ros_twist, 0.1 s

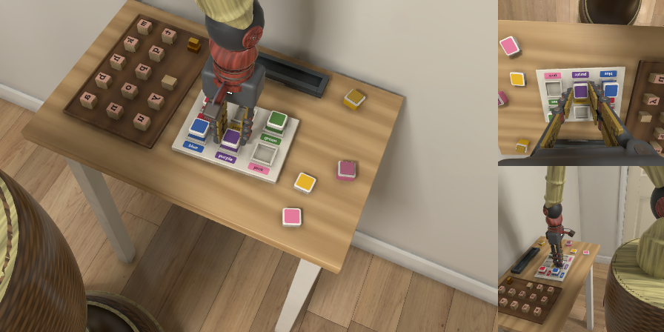R 481 -257 55, 0 0 -100, -2 100 0, 32. Base. Camera -11 -442 849, 48 14 -87, 35 -94 4

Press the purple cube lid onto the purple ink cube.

twist: {linear: {x: 0.000, y: 0.000, z: 0.000}, angular: {x: 0.00, y: 0.00, z: 0.00}}
gripper: {position: 0.044}
cmd_vel: {linear: {x: 0.000, y: 0.000}, angular: {z: 0.00}}
